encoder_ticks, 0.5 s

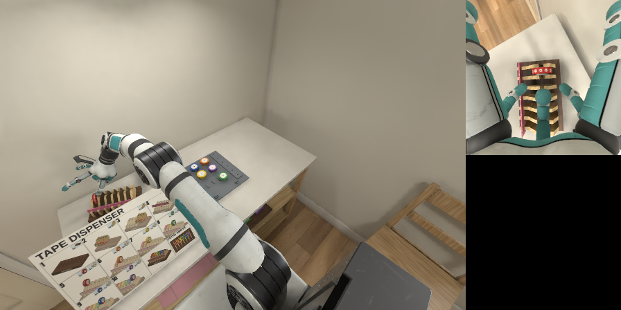R joints -7 62 51 39 58 71, 815 225 915, 16 56 -81, 16 -83 -54, 103, tips 0 -119 127, 112 -37 129, 23 32 147, 12 -17 93, -39 -12 147. Torso joints 647. Base. Camera 5 132 1599, 54 -50 -68, -67 -74 0
1973,2754,2631,2497,2708,2855,103,0,-119,127,112,-37,129,23,32,147,12,-17,93,-39,-12,147,647,0,0,2048

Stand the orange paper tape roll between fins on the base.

2068,2688,2737,2399,2723,2823,104,0,-118,127,112,-36,129,24,33,147,12,-17,93,-39,-12,147,647,0,0,2048
